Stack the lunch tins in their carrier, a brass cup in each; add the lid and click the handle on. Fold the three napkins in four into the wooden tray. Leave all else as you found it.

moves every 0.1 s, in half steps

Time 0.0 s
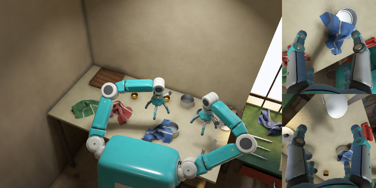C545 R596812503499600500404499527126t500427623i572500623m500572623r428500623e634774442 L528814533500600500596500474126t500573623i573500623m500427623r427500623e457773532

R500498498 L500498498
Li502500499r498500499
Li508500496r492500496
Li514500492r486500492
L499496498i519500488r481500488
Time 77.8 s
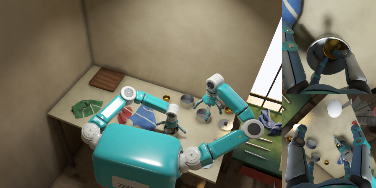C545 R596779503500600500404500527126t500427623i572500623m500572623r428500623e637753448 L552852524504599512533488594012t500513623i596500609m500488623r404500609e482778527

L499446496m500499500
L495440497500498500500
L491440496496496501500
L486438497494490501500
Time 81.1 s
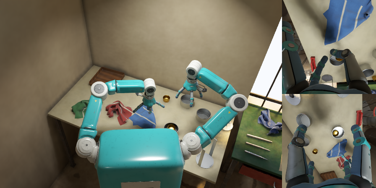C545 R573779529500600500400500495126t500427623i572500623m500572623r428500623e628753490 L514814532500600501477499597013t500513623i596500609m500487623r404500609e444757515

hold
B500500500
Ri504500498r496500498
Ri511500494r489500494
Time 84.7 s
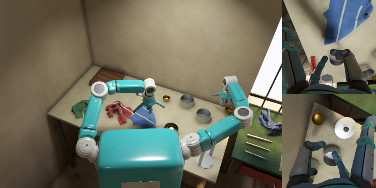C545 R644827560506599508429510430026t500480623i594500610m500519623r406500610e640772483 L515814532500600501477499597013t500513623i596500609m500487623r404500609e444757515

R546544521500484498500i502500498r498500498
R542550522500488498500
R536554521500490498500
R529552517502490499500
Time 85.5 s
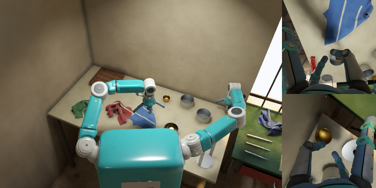C545 R656847567507599509439512421026t500480623i594500611m500519623r406500611e636783492 L515814532500600501477499597013t500513623i596500609m500487623r404500609e444757515

hold
hold
hold
hold
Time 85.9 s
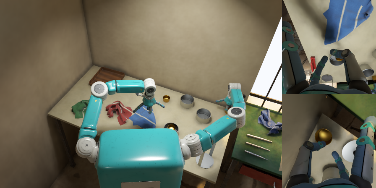C545 R656847568507599510439512421026t500480623i594500611m500519623r406500611e636783492 L515814532500600501477499597013t500513623i596500609m500487623r404500609e445757515

hold
R499494498
hold
R500494498
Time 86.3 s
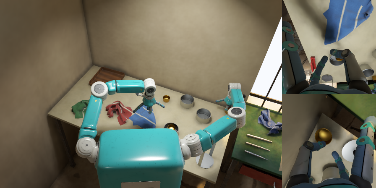C545 R656846567507599510439512421026t500480623i594500611m500519623r406500611e636783492 L515814532500600501477499597013t500513623i596500609m500487623r404500609e445757515

hold
hold
R500502498
R500508500
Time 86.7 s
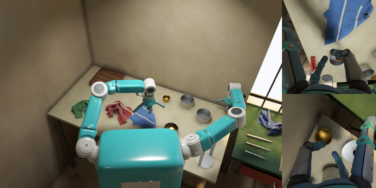C545 R656847567507599510439512421026t500480623i594500611m500519623r406500611e636783492 L515814532500600501477499597013t500513623i596500609m500487623r404500609e445757515

R500516500
R500522500
R500522500
R502522500
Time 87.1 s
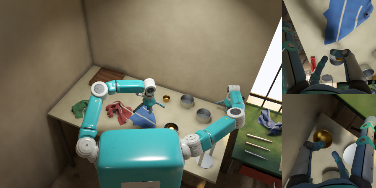C545 R656852568507599509439512421026t500480623i594500611m500519623r406500611e636785493 L515814532500600501477499597013t500513623i596500609m500487623r404500609e445757515

R502522500
R500522500
R500516500
R500508500
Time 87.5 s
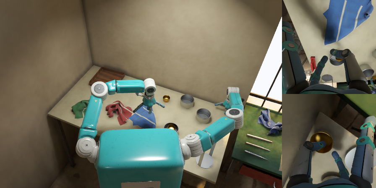C545 R656857568507599509439512421026t500480623i594500611m500519623r406500611e635788494 L515814532500600501477499597013t500513623i596500609m500487623r404500609e445757515

hold
hold
hold
Rt500505500m500495500
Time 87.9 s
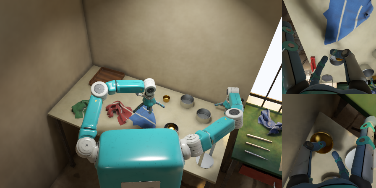C545 R656857568507599510439512421026t500480623i594500611m500519623r406500611e635788494 L515814532500600501477499597013t500513623i596500609m500487623r404500609e445757515

hold
Rt500505500m500495500
Rt500505500m500494500
Rt500505500m500495500
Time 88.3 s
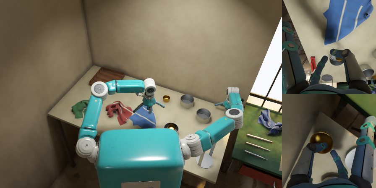C545 R656857568507599510439512421013t500487623i594500611m500513624r406500611e635788494 L515814532500600501477499597013t500513623i596500609m500487623r404500609e445757515

Rt500505500m500494500
Rt500505500m500494500
Rt500505500m500494500
Rt500505500m500494499
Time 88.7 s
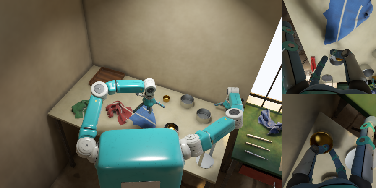C545 R656857568507599510439512421001t500493623i594500611m500508624r406500611e635788494 L515814532500600501477499597013t500513623i596500609m500487623r404500609e445757515

Rt500505500m500495499
R500498498t500506496i502500498m500490494r498500498
Rt500511492i499500501m500481487r501500501
Rt500516488i496500503m500475481r504500503
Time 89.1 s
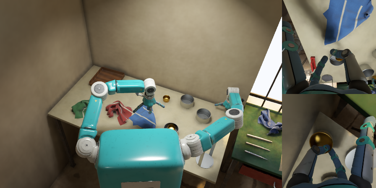C545 R656857568507599510439512421000t500494623i593500612m500505623r407500612e635788494 L515814532500600501477499597013t500513623i596500609m500487623r404500609e445757515

Ri495500504m500477483r505500504
Ri495500504m500477483r505500504
Ri494500504r506500504
Ri496500503r504500503
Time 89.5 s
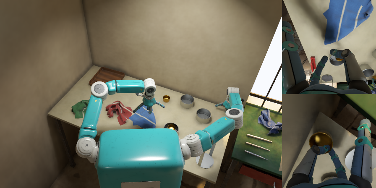C545 R656857568507599509439512421000t500494623i586500617m500505623r414500617e635788494 L515814532500600501477499597013t500513623i596500609m500487623r404500609e445757515

hold
Ri497500502r503500502
Ri499500501r501500501
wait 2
R499484498
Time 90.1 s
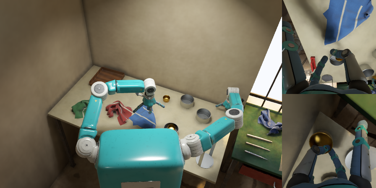C545 R656857568507599509439512421000t500494623i584500618m500505623r416500618e635788494 L515814532500600501477499597013t500513623i596500609m500487623r404500609e445757515

R497470495
R497454493
R496444493e508466485
R488438491
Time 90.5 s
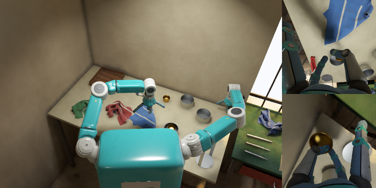C545 R655847567507599510439512421000t500494623i584500618m500505623r416500618e636783492 L515814532500600501477499597013t500513623i596500609m500487623r404500609e445757515

R476440488
R460458485500498498500
R446478483
R439490482
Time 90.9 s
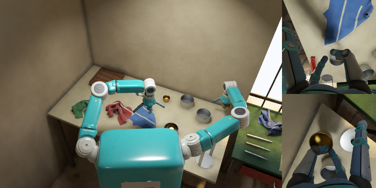C545 R646840564508599510440513421000t500494623i584500618m500505623r416500618e638777487 L515814532500600501477499597013t500513623i596500609m500487623r404500609e445757515

R436496483
R436498483
R436498483
R434498483
